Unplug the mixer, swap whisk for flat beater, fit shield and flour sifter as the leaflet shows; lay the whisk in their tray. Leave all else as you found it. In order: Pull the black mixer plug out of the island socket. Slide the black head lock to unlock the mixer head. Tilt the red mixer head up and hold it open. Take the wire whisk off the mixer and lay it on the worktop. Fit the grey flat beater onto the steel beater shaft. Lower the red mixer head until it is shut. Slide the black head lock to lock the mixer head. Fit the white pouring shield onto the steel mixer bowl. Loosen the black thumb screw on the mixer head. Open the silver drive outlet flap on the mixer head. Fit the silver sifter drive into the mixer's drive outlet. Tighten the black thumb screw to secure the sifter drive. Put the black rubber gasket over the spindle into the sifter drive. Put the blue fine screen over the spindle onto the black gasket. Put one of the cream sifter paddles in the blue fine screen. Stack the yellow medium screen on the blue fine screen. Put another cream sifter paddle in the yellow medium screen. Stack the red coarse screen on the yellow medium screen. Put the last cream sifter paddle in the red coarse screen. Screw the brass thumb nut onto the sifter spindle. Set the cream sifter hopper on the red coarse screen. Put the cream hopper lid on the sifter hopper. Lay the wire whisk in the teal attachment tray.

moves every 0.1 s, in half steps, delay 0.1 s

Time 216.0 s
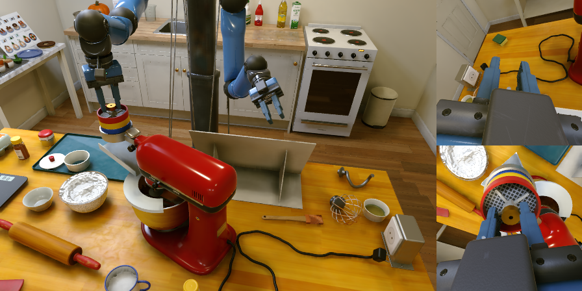C537 R422614443500600500586500551031e417573520 L544622444521534408416554501028e518652558

R500500500498404501500
R500500500500396500500
R498498501502396499500
R498498501500396500500
R500498500500398500500
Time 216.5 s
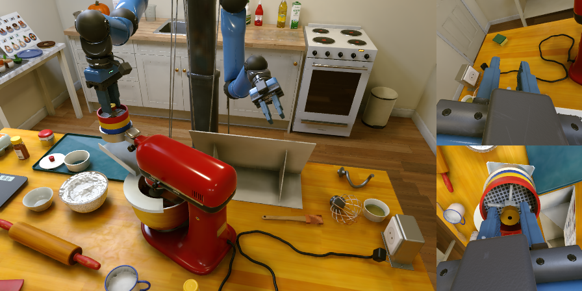C537 R422614443500600500513500599031e417573520 L544622444521534408416554500028e518652558

R501500502500398500500
R501498502500396500500
R501500502500396500500
R500498500500396500500
R500500500500396500500
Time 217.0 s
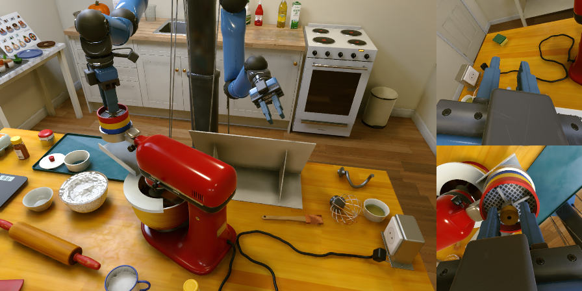C537 R422614443500600500425500566031e417574520 L544622444521534408416554500028e518652559

R500500500500398500500
R501500502500398500500
R501498502500396500500
R500498500500396500500
R498500501500396500500
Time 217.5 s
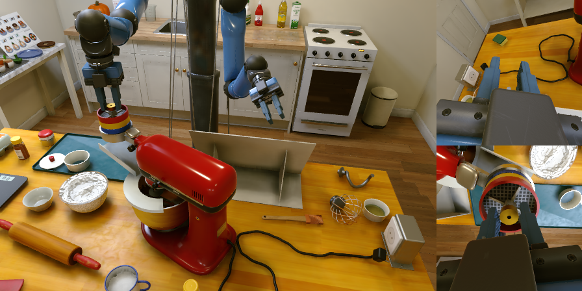C537 R422614443500600500403500474031e417573520 L544622444521534408416554500028e518652559

R498500501500398500500
R500500500500398500500
R500498500500396500500
R501498502500396500500
R501498502500396500500
